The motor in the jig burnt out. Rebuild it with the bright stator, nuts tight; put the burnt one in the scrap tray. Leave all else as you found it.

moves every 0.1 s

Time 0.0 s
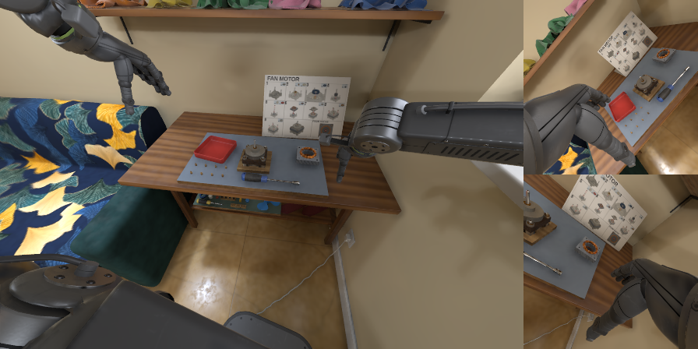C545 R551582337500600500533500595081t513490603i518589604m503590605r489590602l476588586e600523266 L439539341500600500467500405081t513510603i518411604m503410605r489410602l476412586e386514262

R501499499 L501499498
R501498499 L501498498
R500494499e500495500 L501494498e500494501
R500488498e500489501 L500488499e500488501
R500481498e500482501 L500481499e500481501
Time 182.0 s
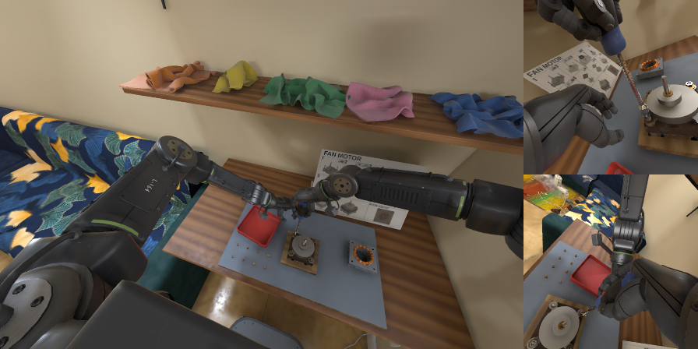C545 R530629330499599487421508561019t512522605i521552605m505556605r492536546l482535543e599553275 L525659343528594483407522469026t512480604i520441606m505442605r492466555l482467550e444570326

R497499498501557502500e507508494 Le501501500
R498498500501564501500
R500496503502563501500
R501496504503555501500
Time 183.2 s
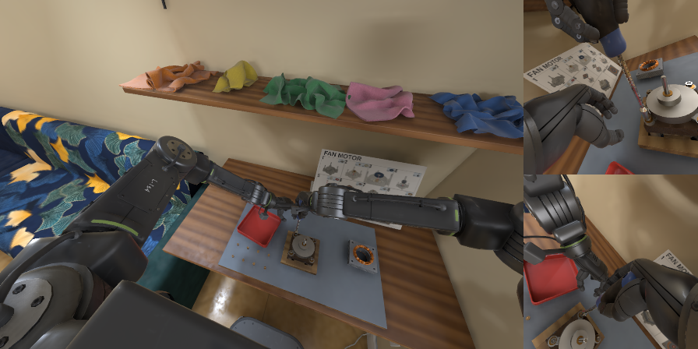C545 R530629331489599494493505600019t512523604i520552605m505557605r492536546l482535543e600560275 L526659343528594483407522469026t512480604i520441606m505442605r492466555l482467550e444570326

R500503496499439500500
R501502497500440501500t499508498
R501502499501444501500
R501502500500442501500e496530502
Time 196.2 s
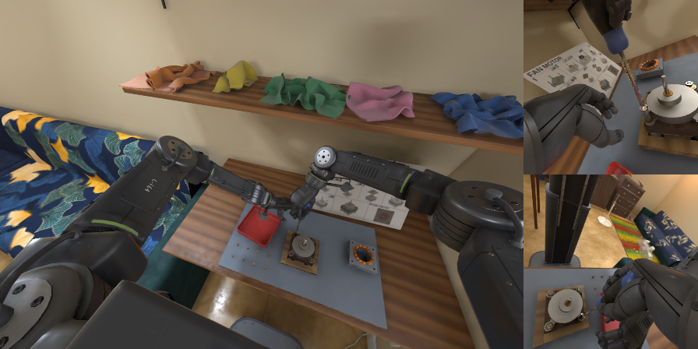C545 R532628328511599492413505451019t512522605i519551605m505556605r492536546l482535543e582563285 L525659343528594483407522469026t512480604i520441606m505442605r492466555l482467550e444569326

hold
hold
Re499508499
Re499513499
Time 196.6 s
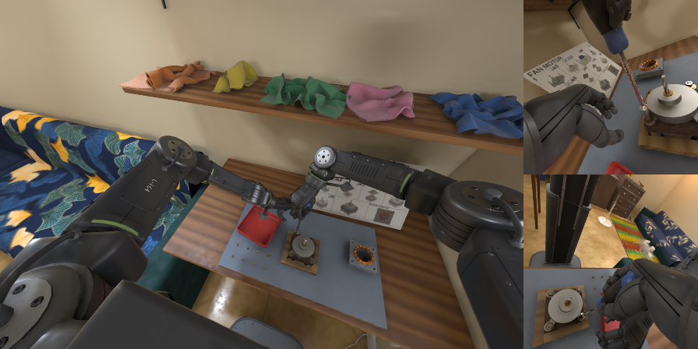C545 R532628328511599492413505450019t512522605i519551605m505556605r492536546l482535543e583563285 L525659343528594483407522469026t512480604i520441606m505442605r492466555l482467550e444569326

R500500498500502500500
R499497498500506500500
R499496498500512500500
R498495498499520500500
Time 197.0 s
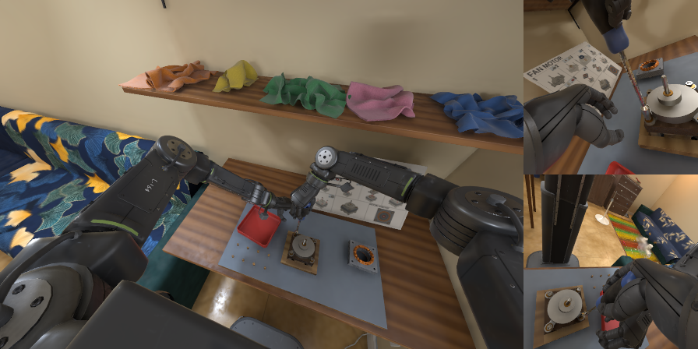C545 R532628328510599491411506455019t512522605i519551605m505556605r492536546l482535543e584565284 L525659343528594483407522469026t512480604i520441606m505442605r492466555l482467550e444569326

R499496498500534500500
R498498499500550500500
R498499500501564500500e539487475
R497498500501572501500
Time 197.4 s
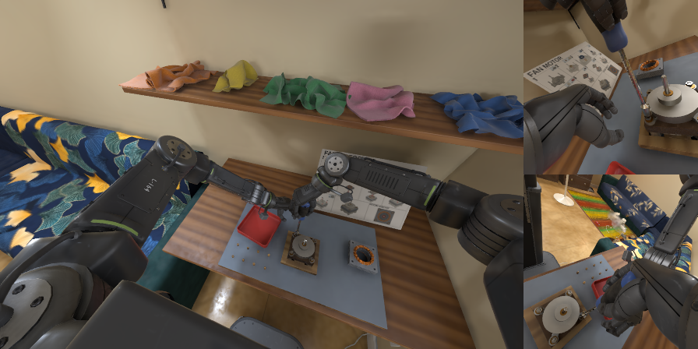C545 R531628328507599487400507501019t512522604i519551605m505556605r492536546l482535543e594563278 L525659343528594483407522469026t512480604i520441606m505442605r492466555l482467550e444569326

R497497500501571502500e524461483 Le502500500
R496497500501564503500
R496497500501556503500e501464498
R496499499501553502500e503494497
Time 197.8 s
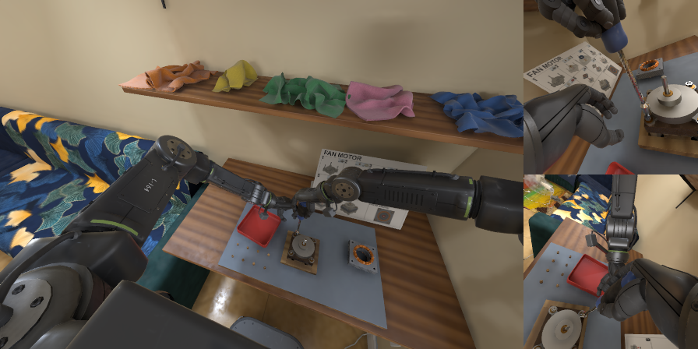C545 R530627329496599487428507569019t512522604i519551605m505556605r492536546l482535543e599550275 L525658343528594483407522469026t512480604i520441606m505442605r492466555l482467550e443569326

R497499500501559501500e506520496 Le502502500
R499498503502562501500
R501496505503558501500
R501497505503545501500
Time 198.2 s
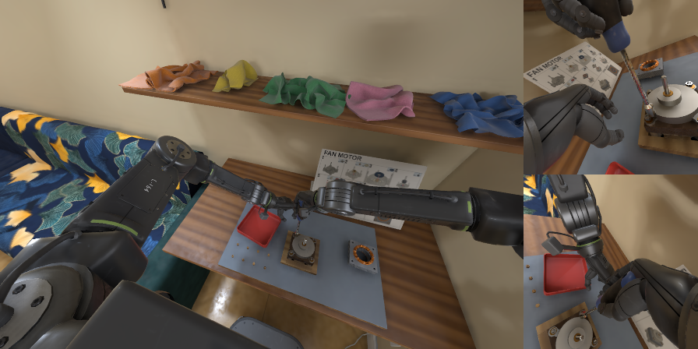C545 R529627329490599490476507597019t512522604i519551605m505556605r492536546l482535543e600557274 L525658343528594483407522469026t512480604i520441606m505442605r492466555l482467550e443569326

R500500502502527500500
R499502500501513500500
R500503499
R500503498500498500500e499498501
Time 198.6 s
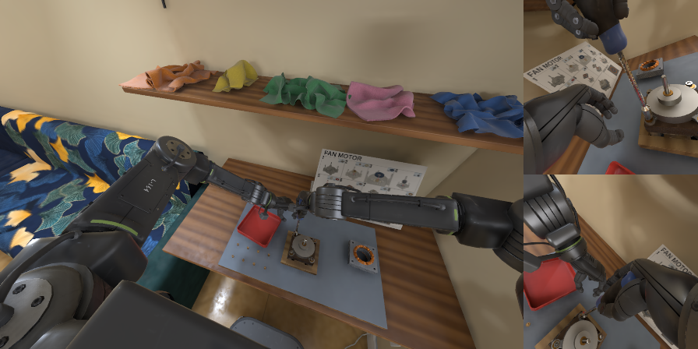C545 R529628330486599496507505600019t512522604i519551605m505556605r492536546l482535543e599560275 L526659343528594483407522469026t512480604i520441606m505442605r492466555l482467550e443570326

R500502498500490500500t500510498m500494498
R500501497500477499500
R500502496499458499500
R500502495499443500500e504473497 Le502500500
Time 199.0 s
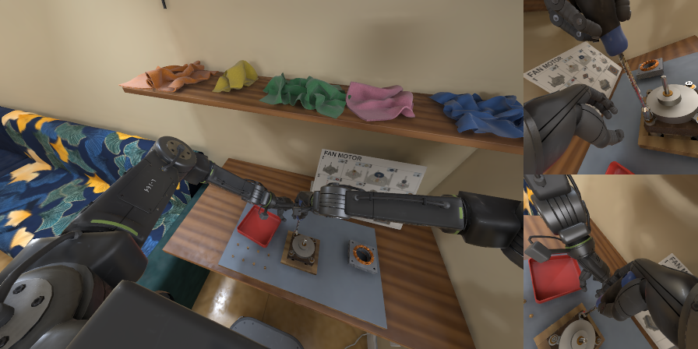C545 R529628330489599493486505599019t512522604i519551605m505556605r492536546l482535543e600558274 L526659343528594483407522469026t512480604i520441606m505442605r492466555l482467550e443570326

R501501496500439501500e498470501
R503501498501443501500
R502501499501446501500
R502501499500442501500
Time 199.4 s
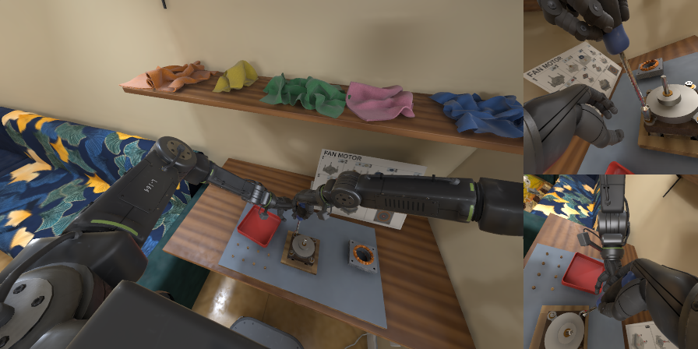C545 R530628329497599488428506570019t512523604i519551605m505557605r492536546l482535543e600551275 L526659343528594483407522469026t512480604i520441606m505442605r492466555l482467550e444570326

R502501497499435502500e487543510
R502501496499427502500
R502501496499424502500e460528526
R501501496499431502500e454511530
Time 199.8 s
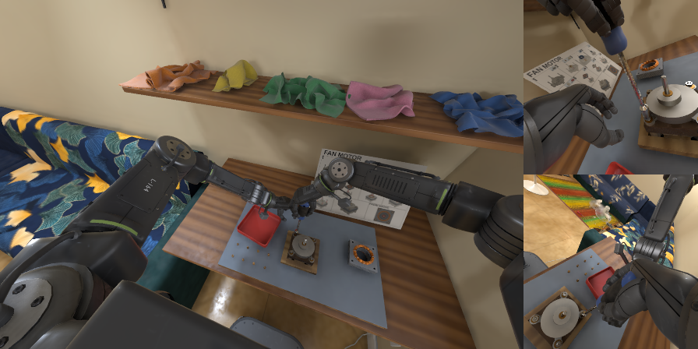C545 R531628329506599488400507502019t513523605i519551605m505557605r492536546l482535543e594563279 L525658343528594483407522469026t512480604i520441606m505442605r492466555l482467550e443569326

R501501497498442502500e455496526
R500500497499462501500
R500500498499479500500
hold
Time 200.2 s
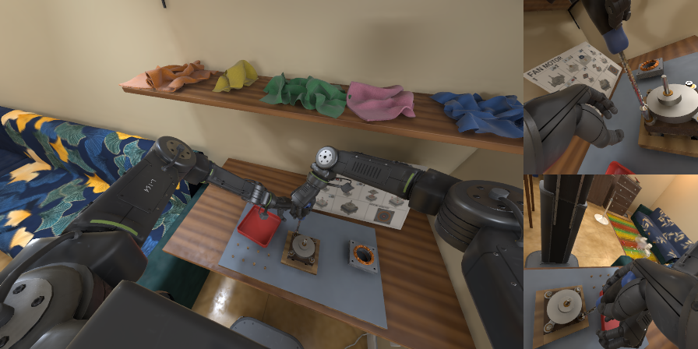C545 R532628328510599492412505452019t512522605i519550605m505556605r492536546l482535543e583562285 L526659343528594483407522469026t512480604i520441606m505442605r492466555l482467550e443570326

hold
hold
hold
R500496498 L505496497501502496500
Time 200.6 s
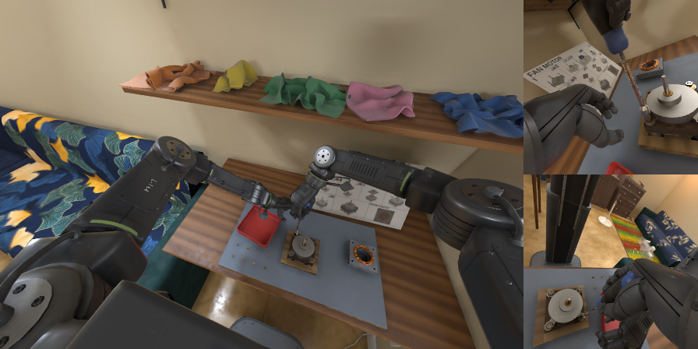C545 R532628328511599492413506450019t512522605i519550605m505556605r492536546l482535543e582562285 L525659343528594483407522469026t512480604i520441606m505442605r492466555l482467550e443570326

R500491498 L511492496501504493500
R501485498500502500500 L515490494502505490500
R501483498500505501500e506490498 L516489494502505490500
R504486497500515501500e514490493 L511492495502504492500e504506499
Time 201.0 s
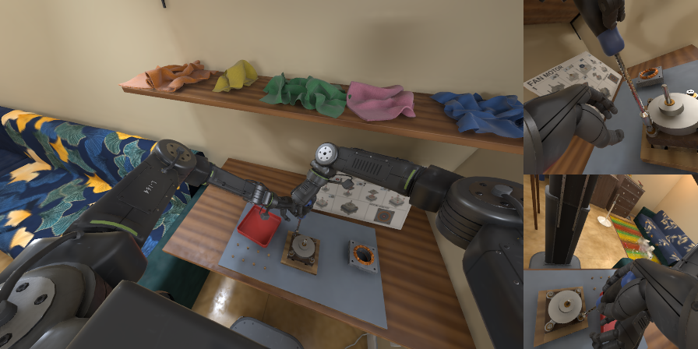C545 R532625328511599491412505452019t512522605i519551605m505556605r492536547l482535543e584560285 L530656341536592483408531474026t512480604i520441606m505442605r492466555l482467550e443572325

R506492497500525501500e523491487 L506495497
R511496497500538500500e532491482
R514498497500547500500e538489475
R515499496500554500500e540484470
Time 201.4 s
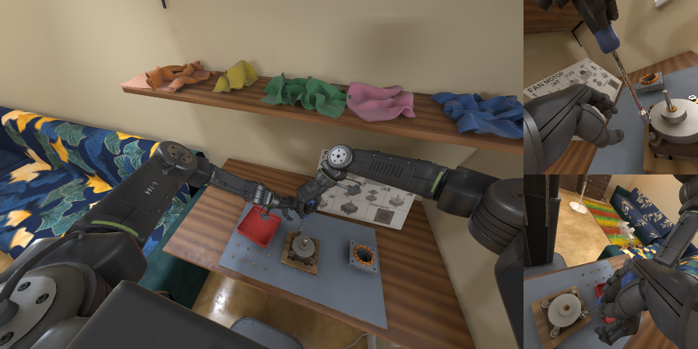C545 R535623327507599488401506486019t512522605i519551605m505556605r492536547l482535543e593556280 L531655341539591483409535476026t512480604i520441606m505442605r492466555l482467550e443572325

R515498496500557501500e537478469
R515499495500558501500e528469473
R515498495500556501500
R512498495500547501500
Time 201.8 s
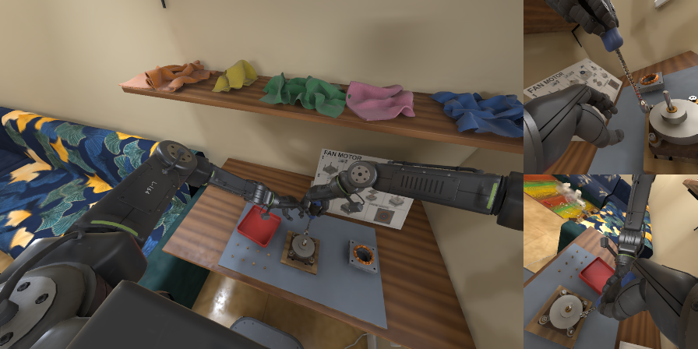C545 R539623327500599486412506548019t512522605i519551605m505556605r492536547l482535543e602546271 L531655341539591483409535476026t512480604i520441606m505442605r492466555l482467550e443572325

R509498497501538501500e498463493
R506498497501530501500e487463501
R505499498501527501500e475457507
R506499497500525500500e470458509
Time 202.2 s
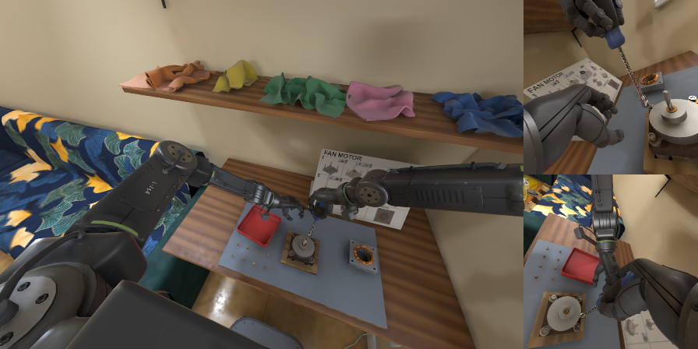C545 R542623326493599489437505578019t512522605i519551605m505556605r492536547l482535543e600533270 L531655341539591483409535476026t512480604i520441606m505442605r492466555l482467550e443572325

R505499495499524500500e487480503
R504499495499523501500e514510492
R505499496500524501500e529531486
R507499498501524500500e530537485
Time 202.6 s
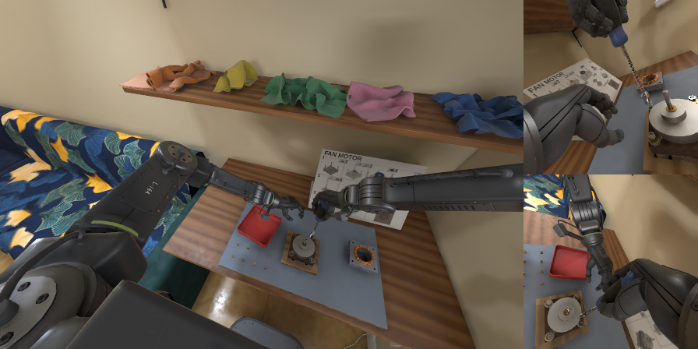C545 R544623325490599490460506591019t512522605i519551605m505556605r492536547l482535543e601532268 L531655341539590483409535476026t512480604i520441606m505442605r492466555l482467550e444572325

R508498498501527500500e526540486
R509498498501532500500e520536489
R509500498501533500500
R507504497501527500500
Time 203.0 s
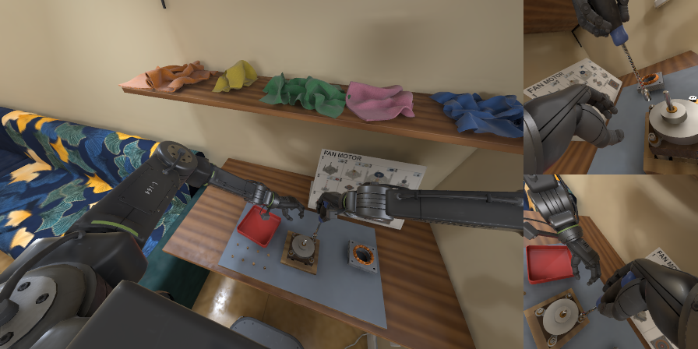C545 R546623325487599494491505600019t512522605i519551605m505556605r492536547l482535543e608543264 L531655341539591483409535476026t512480604i520441606m505442605r492466555l482467550e443572325

R505509497501518500500
R503514497500509500500
R502514497
R500510498
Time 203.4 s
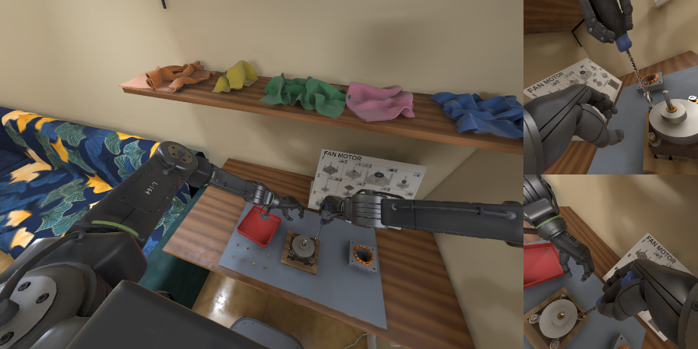C545 R548627325486599496507505600019t512522605i519551605m505556605r492536547l482535543e609548265 L531655341539591483409535476026t512480604i520441606m505442605r492466555l482467550e443573325

hold
hold
hold
hold
Re502510498
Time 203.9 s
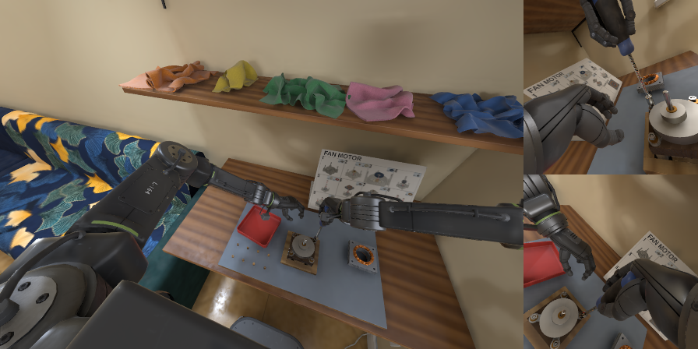C545 R548628325487599496507505600019t512522605i519551605m505556605r492536547l482535543e609549265 L531655341539591483409535476026t512480604i520441606m505442605r492466555l482467550e443573325

Re507523493
Re509533489
Re510538486
Re507538487
